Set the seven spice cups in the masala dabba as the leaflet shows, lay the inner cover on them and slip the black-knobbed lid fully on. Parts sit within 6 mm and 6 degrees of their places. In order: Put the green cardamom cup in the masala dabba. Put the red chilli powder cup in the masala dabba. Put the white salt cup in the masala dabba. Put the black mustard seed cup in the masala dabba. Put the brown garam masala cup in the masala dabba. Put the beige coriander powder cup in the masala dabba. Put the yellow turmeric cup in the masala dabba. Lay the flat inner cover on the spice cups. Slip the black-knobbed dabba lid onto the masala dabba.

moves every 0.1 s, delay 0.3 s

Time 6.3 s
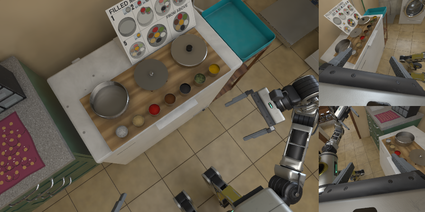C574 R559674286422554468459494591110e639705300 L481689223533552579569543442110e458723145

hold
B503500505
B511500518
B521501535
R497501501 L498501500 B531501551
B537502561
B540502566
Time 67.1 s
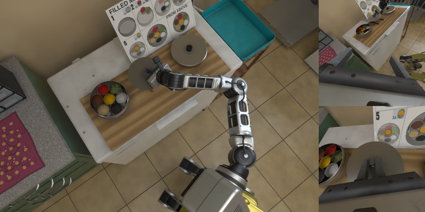C574 R479735359439564547561500579019e579726336 L453689207504552585585543469110e458724126

R458500465501494501500
R460500467500495500500e463496487
R464502470500496500500e467496487
R476504479500497500500e480498491
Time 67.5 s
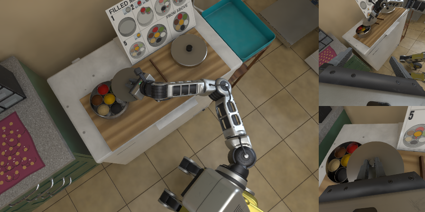C574 R460734344435564542554500584019e562726333 L453689207504552585585543469110e458724126

R488507489500497501500
R496505497
R499504499
hold
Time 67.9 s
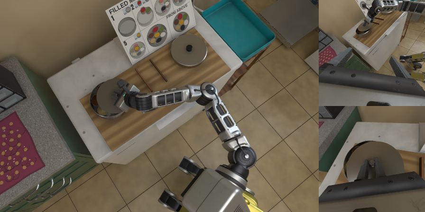C574 R445735332433564537548499588019e548724328 L453689207505552585585543469110e458723126

hold
hold
R494500500
R487501499
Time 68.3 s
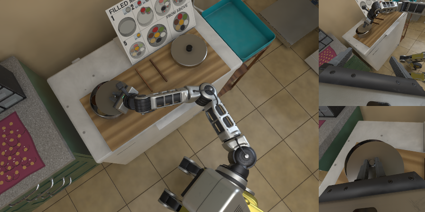C574 R444737331432563536547500588019e548725328 L453689207505552585585543469110e458723126

R485502498
R488504498
R493506499
R498508500
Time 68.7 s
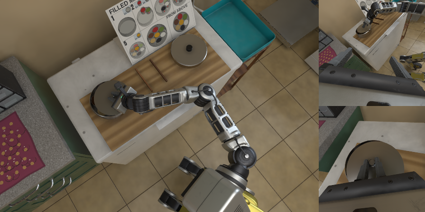C574 R442737331432564536547500588019e545725327 L453689207504552585585543469110e458723126

R500506500
R500503500
hold
hold
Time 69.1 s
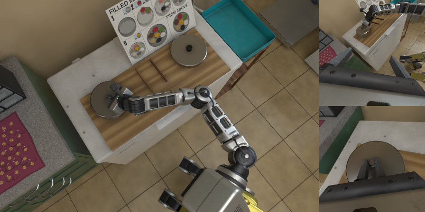C574 R438739330432564536547500588019e543726325 L453689207504552585585543469110e458723126

R500500500500500500510
hold
hold
hold
